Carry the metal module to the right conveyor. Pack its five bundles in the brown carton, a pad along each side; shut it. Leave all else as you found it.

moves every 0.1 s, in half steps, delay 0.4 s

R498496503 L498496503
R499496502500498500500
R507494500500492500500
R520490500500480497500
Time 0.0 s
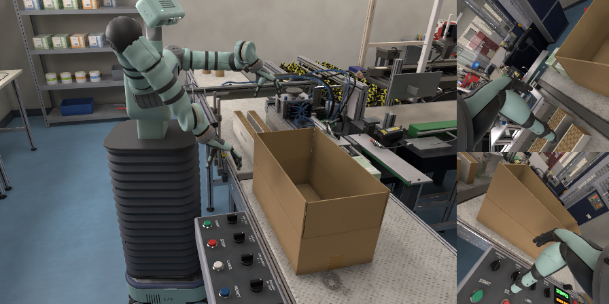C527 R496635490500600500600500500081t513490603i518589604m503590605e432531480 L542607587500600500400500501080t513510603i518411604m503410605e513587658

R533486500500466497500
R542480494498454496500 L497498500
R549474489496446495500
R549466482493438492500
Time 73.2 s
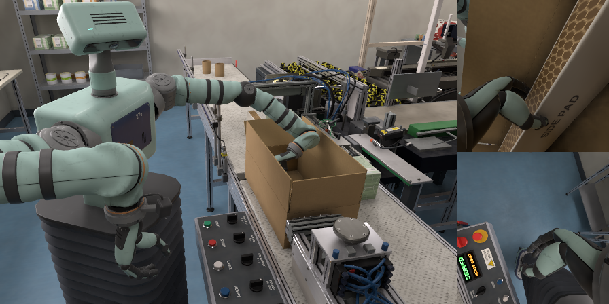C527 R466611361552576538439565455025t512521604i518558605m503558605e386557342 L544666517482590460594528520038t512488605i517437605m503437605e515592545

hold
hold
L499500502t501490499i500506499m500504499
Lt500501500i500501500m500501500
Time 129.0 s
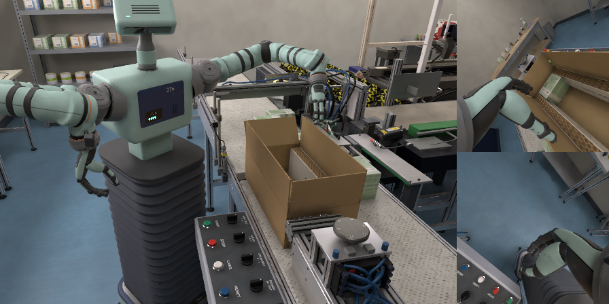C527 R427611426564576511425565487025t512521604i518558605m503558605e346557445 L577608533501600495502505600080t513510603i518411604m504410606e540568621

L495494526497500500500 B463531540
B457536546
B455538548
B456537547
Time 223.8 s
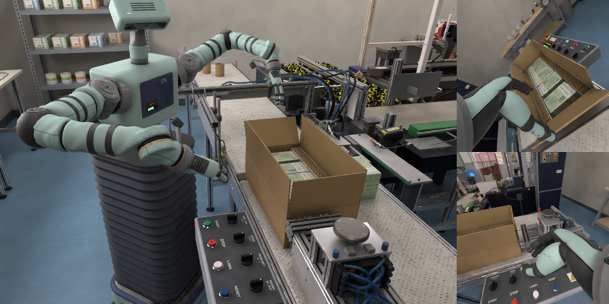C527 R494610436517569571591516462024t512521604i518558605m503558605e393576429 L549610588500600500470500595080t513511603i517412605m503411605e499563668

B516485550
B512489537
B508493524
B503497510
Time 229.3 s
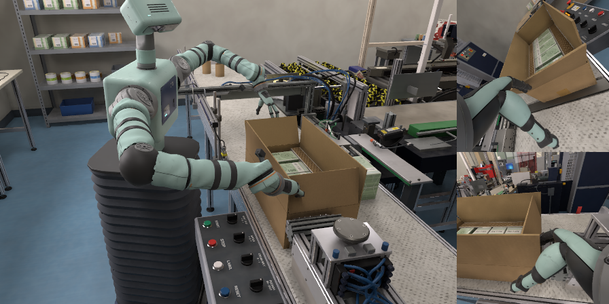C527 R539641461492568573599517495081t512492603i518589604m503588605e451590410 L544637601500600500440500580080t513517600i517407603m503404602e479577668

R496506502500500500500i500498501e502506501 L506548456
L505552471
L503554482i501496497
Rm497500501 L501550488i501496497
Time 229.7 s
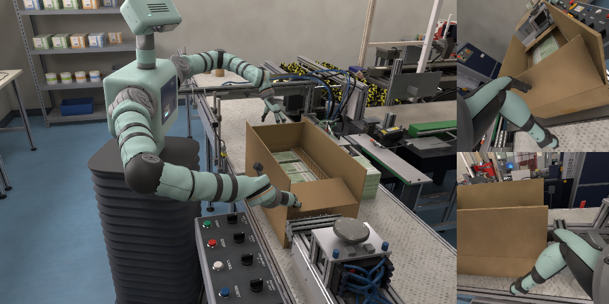C527 R538652463492568573599516495081t512490603i518592603m504589605e452595411 L549639582499600500440499580080t513517600i517407603m503404602e493585660

L500540490i501497497
Rm496500501 L501522496i500497498
Li500498498m501501500
Rm495500501
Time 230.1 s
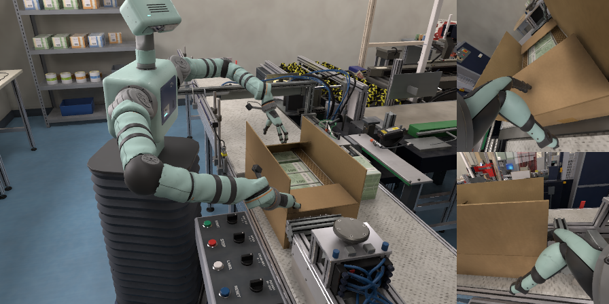C527 R538653463493568573599515495081t512490603i518590604m506590605e452596411 L550651575500600500440500580080t513517600i517407602m503404602e498594655

hold
Li500497498
Rm495500501 Li500497498
Li500497498
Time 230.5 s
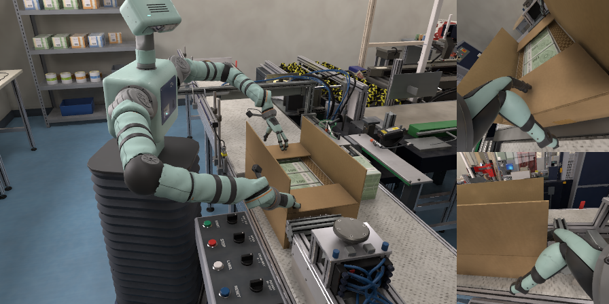C527 R538653463493568573599515495081t512490603i518590604m505590605e452596411 L550657573500600500440500580080t513517600i518407602m503404602e498598653

Rm494500500 L502498501i500497498
Li500497498
Li500497498m499500500
Li500497498
Li500497498
Li500497498
Li500497498
Li500497498
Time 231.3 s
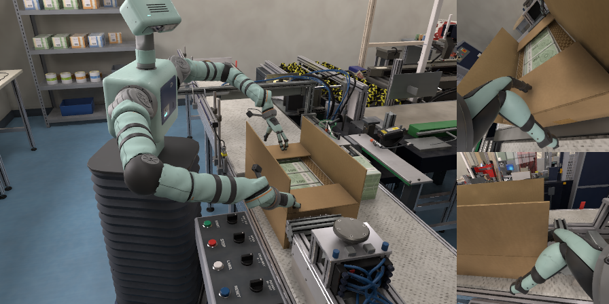C527 R538653463494568573599515495081t512490603i518590604m504590605e452596411 L551657573500600500440500580080t513517600i518407603m504404602e498598653

Li500497498
Li500497498
Li500497498
R500504503
R521504506m494500500
R544504511
R559506518501500506500m495506500
R568506520m496509500 L502500501
R571508519501500506500m496512500
R571508519499498504500t501499500m496515499
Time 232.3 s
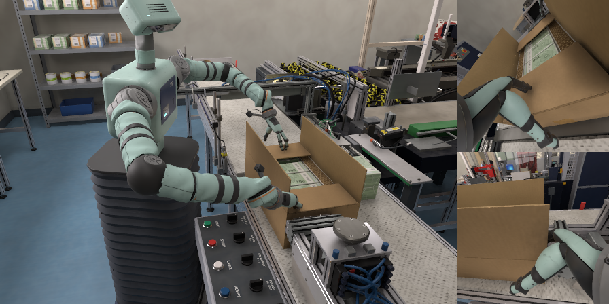C527 R541652464494568573599515495081t512490603i518590604m503583605e454597412 L550657573500600500440500580080t513517600i517407603m503404602e498598653

R568510517500496500500m495518498
R565512514501494496500m495520497 L500496500
R555514507500486490500m495522496 L499480502
R542518502501480483500m495522496 L499458504502498501500
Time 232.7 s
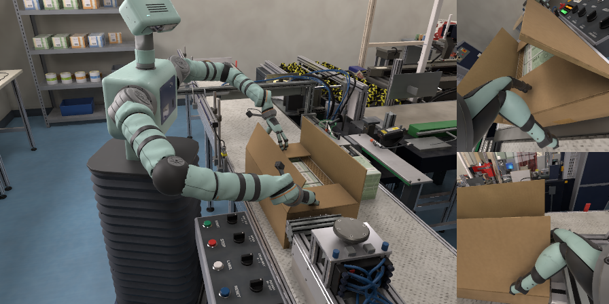C527 R556652467492568573599516496081t512490603i518590604m503579606e466601418 L550657573500600500440500580080t513517600i517407603m503404602e499598653

R531518499501480478500m494520496 L499440504
R524516498502482481500 L498430503
R513510500502488491500m493505498 L496416502
R502506501m494499500 L497402500
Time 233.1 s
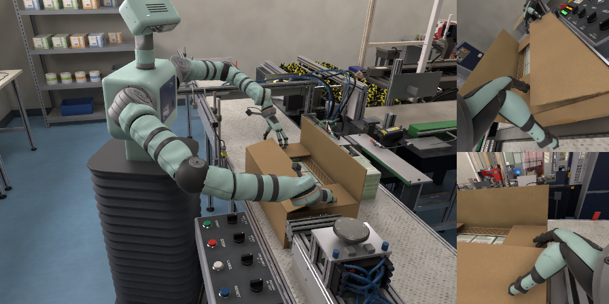C527 R569653469491568573600509504081t514489603i518590604m504588605e477607429 L550654574500600500440500580080t513517600i517407603m503404602e498597653

R497504500499500502500t495503501m495495502 L506400495501502498500
Rm495492503 L521406489501506498500
Rt494504501m496489503 L548432477504514495500
Rm496487504 L572462465505522491500
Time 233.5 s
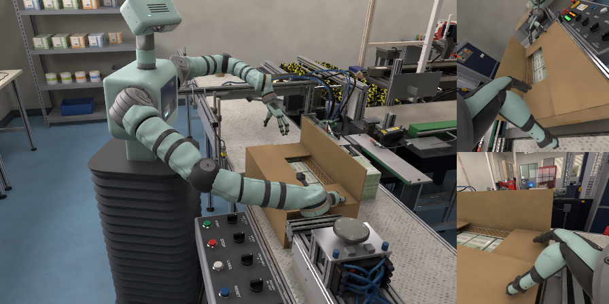C527 R573656469491568573599496516081t517487602i518590604m503604602e483613438 L550637575500600500439500579080t513517600i517407603m503404602e498588655

Rt493504501m497484504 L586482457504524488500
R496504499m497482504 L591492457505526486500
R498488499499502504500t492505501m498480504 L593496455505526486500
R500470497500504507500t492506501m498480504 L590496455505526486500
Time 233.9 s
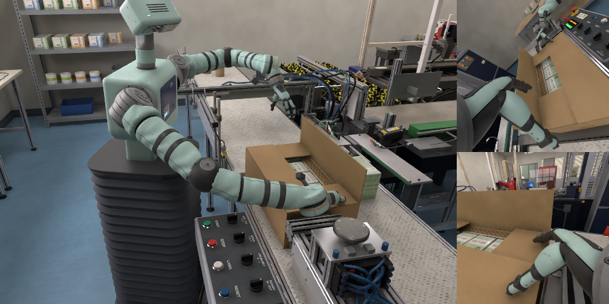C527 R573655469491568573599496515081t516488603i518590604m502603602e484613438 L558620571503600502446500584080t513517600i517407603m503404602e502580652

R501450496500504507500t497503500m498486502 L586498457505524486500
R498434493500504507500t503499500m501500500 L579506463505522486500
R488424486t504497500m503507499 L552534475504516488500
R479416479t504497500m503509499 L523562487503508492500
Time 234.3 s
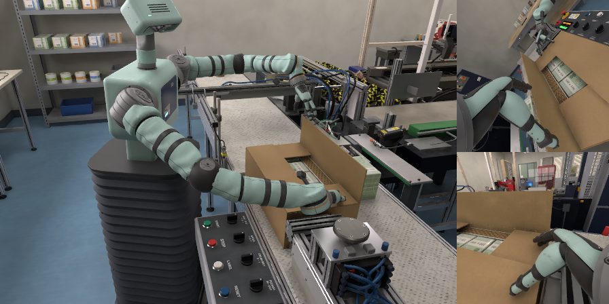C527 R574654469491568572599498514081t510491603i518590604m501588605e483612437 L578619562511599504463500593080t513517600i517407603m503404602e514584635

R473412476500500500500 L498568496
R473410476 L478560499500500497500e493530512
R475412476 L452542493500500497500
R475416476 L430526486
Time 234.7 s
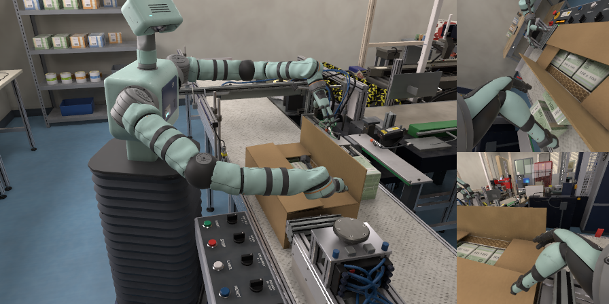C527 R573640466490568572599502511081t511490603i518590604m502586606e481605432 L593624554519598505478499598080t513517600i517407602m503404602e521587616

R479434481 L425530486i501498498
R485452486 L433540489i501497497
R492474494 L449548491i501497497
R496490499 L462552494i501496496
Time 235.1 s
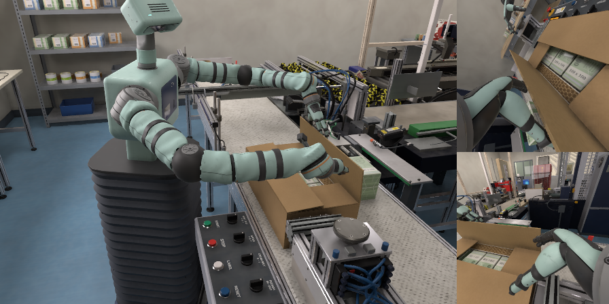C527 R568621460491569572599502511081t513490603i518590604m503589605e476595424 L587635553520598505478499598080t513517600i517406602m503404602e519593619

L475550496i500496495
R499498502 L484546498i500498495
L490540500i500500499
L492536501i500501502
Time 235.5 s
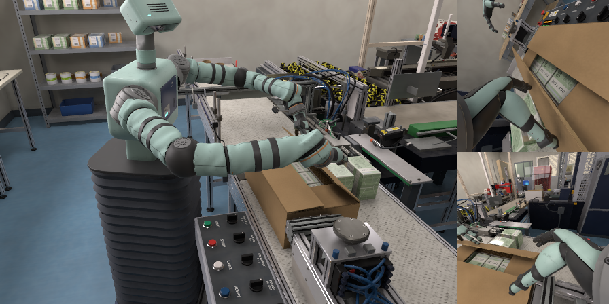C527 R565613457491568572599502511081t513490603i518590604m503589605e473590421 L574645550521598505478499598080t513517600i518406602m503404602e516598627

L493522502t500494502i500496499m500502501
L496506502t500485504i500502500m501506501
Lt500478505i499507502m501509502
hold
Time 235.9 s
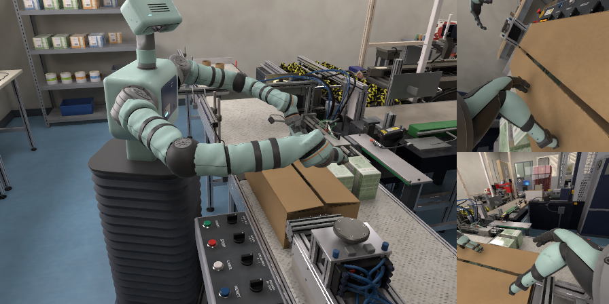C527 R565613457490568572599502511081t513490603i518590604m503589605e473590421 L571655549520598505478499598080t513517600i518403598m503404602e514604627

Lt502479504i500506502m501508502
Lt502482503
Lt502485502m501504501
Lt503488502i500500501m501502501
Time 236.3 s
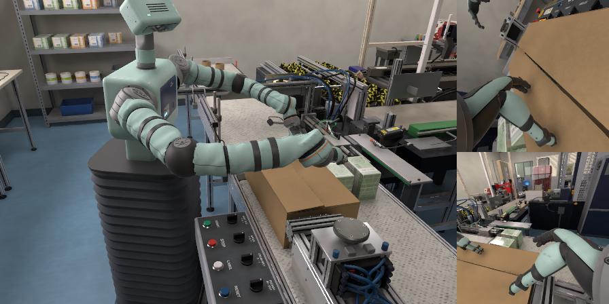C527 R565613457490568572599502511081t513490603i518590604m503589605e473590421 L570656549521598505478499598080t511511602i517407600m502407602e514605627

Lt503492502i500498500m501501501
Lt503495501i500497499m501500500
R502498501 Lt502499501i500496499m501499500
R503498502 Lt502502500i500495499m501498500
Lt502503499i500495498m500496500
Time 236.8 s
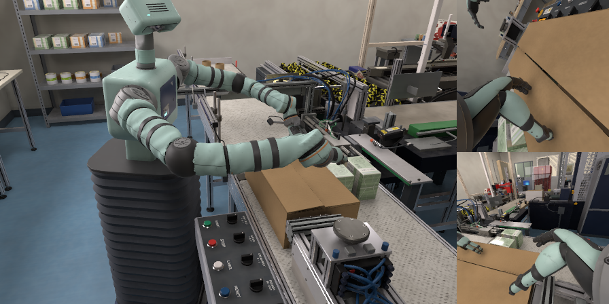C527 R565613457490568572599502511081t513490603i518590604m503589605e474591421 L570655549521598506478499598080t510506603i517410601m503409603e514604627

Lt502504499
Lt502505499
Lt503505498i500498499m501496499
L499500504t503504499
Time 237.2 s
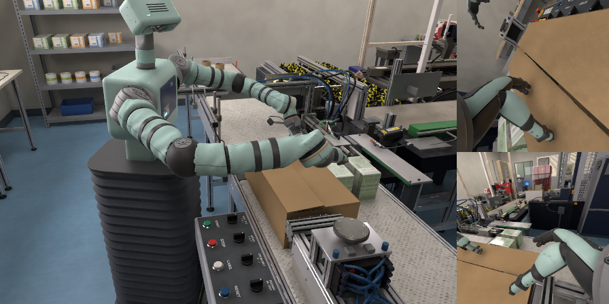C527 R566613457490568573599502511081t513490603i518590604m503589605e474591422 L570655549521598506478499598080t510508603i517404600m503411603e514605627

L498480503
L492454501499502502500t501498501i500502501m501499501
L483436499t500493502i500504502m500502501
L470426497t500504499i500503503m500498500
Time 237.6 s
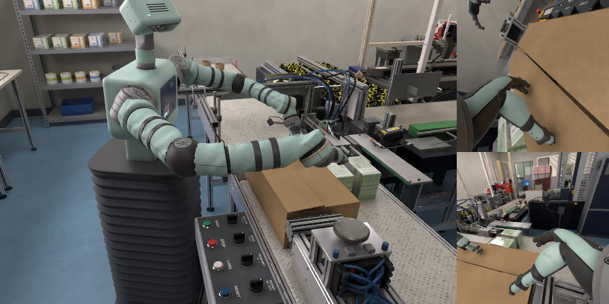C527 R566613457490568572599502511081t513490603i518590604m503589605e474591422 L570656549521598505478500598080t511512601i518402598m503408602e514605627

L456418494i500502502
L450416492
L450416489
L450416489t500501499
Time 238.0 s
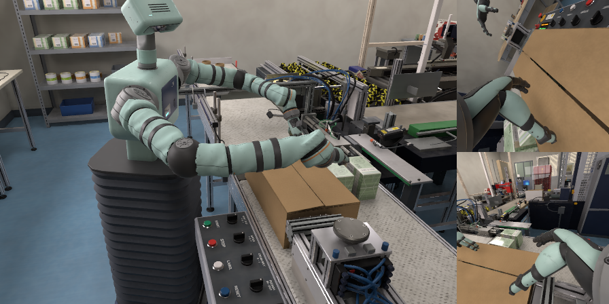C527 R566613457490568572599502511081t513490603i518590604m503589605e474590421 L568646549520598504479500598080t512510602i518403599m504407603e514601629

L452418491
L455426493
L464442495
L477464497
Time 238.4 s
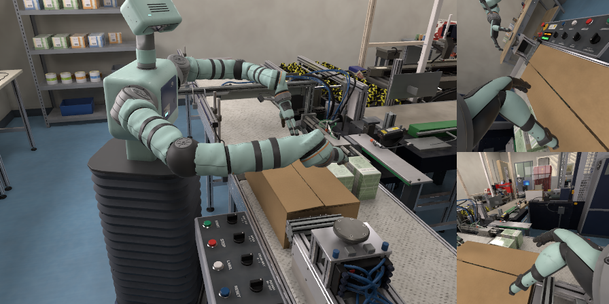C527 R566613457490568572599502511081t513490603i518590604m503589605e474590421 L558628547521598504479500598080t513517601i517405601m504404602e514590634

L490484500
L497494500
hold
hold
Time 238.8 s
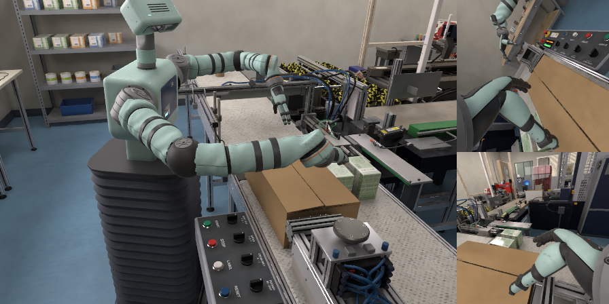C527 R566613457490568572599502511081t513490603i518590604m503589605e474590421 L549614545520598504479500598080t513517600i517405601m504404602e514581635

hold
hold
hold
hold
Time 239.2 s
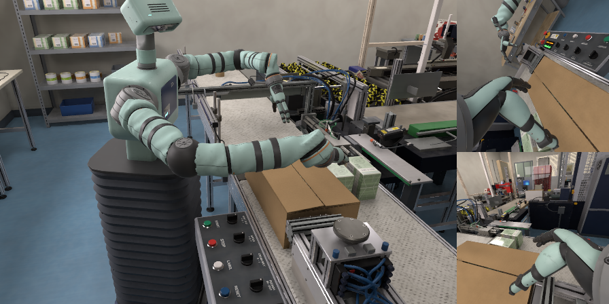C527 R566613457490568572599502511081t513490603i518590604m503589605e474590421 L549613545520598504479500598080t513517600i517405601m504404602e514579635

hold
hold
hold
hold
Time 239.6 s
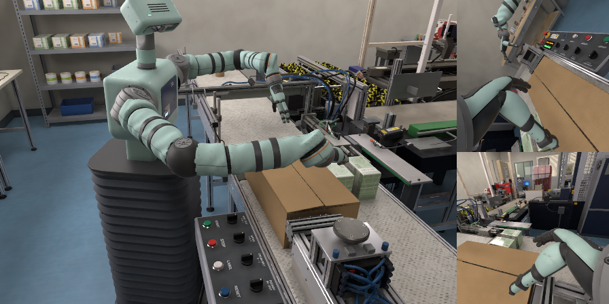C527 R566613457490568572599502511081t513490603i518590604m503589605e474590421 L549613545520598504479500598080t513517600i517405601m504404602e514579635

hold
hold
hold
hold
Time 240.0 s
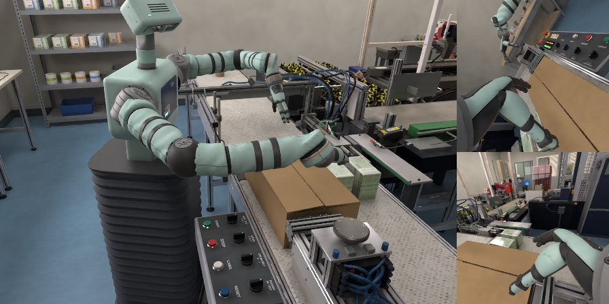C527 R566613457490568572599502511081t513490603i518590604m503589605e474590421 L549613545520598504479500598080t513517600i517405601m504404602e514579635

done
